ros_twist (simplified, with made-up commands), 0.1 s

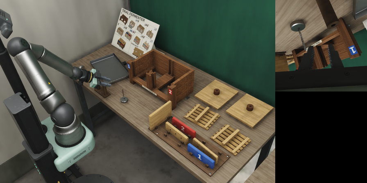R 424 158 122, 74 -31 -60, 55 79 27, 30. Base. Camera -274 -1039 1234, 45 60 -66, 74 -66 -9

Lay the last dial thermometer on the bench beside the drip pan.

twist: {linear: {x: -0.020, y: -0.071, z: -0.033}, angular: {x: -0.63, y: -0.32, z: 0.09}}
gripper: {position: 0.030}
cmd_vel: {linear: {x: 0.000, y: 0.000}, angular: {z: 0.00}}
